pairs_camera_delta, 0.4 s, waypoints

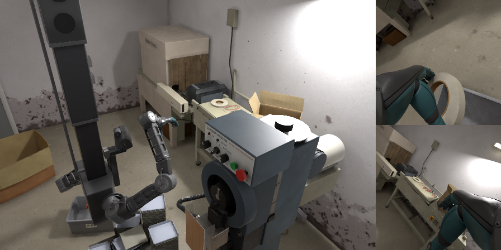R -122 29 1683, 23 69 69, 61 -66 45, 96, tips 15 -12 123, 21 104 125, 4 106 125, -13 107 122. L -696 542 2415, -28 91 30, -50 13 -86, 96, tips 15 24 117, 22 -115 119, 4 -113 122, -12 -110 121. Base. Camera 2076, 0 -86 -51

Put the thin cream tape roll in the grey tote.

R: position x=+0 y=+0 z=+0 thumb thumb_x=+0 thumb_y=+1 thumb_z=+1 index index_x=+0 index_y=+2 index_z=+0 middle middle_x=+0 middle_y=+0 middle_z=+0 | L: position x=-39 y=+89 z=-14 rotation rx=-2.0 ry=-4.9 rz=-2.6 thumb thumb_x=-4 thumb_y=-12 thumb_z=+4 index index_x=-1 index_y=+7 index_z=+3 middle middle_x=+1 middle_y=+13 middle_z=+2 ring ring_x=+1 ring_y=+7 ring_z=+2 | base forward=+0 left=+0 turn_left=+0.0
